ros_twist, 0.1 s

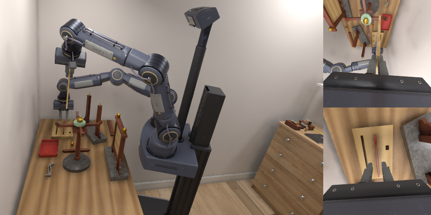R 673 -111 95, -3 -1 -100, -93 -36 3, 23. L 525 211 502, 21 -46 -86, 93 36 3, 5. Base. Camera 169 1124 817, -6 -92 -39, -98 -2 20

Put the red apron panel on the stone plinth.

right_twist: {linear: {x: 0.000, y: -0.006, z: -0.029}, angular: {x: 0.00, y: -0.06, z: 0.00}}
right_gripper: {position: 0.023}
left_twist: {linear: {x: 0.000, y: 0.000, z: 0.000}, angular: {x: 0.00, y: 0.00, z: 0.00}}
left_gripper: {position: 0.000}
cmd_vel: {linear: {x: 0.000, y: 0.000}, angular: {z: 0.00}}
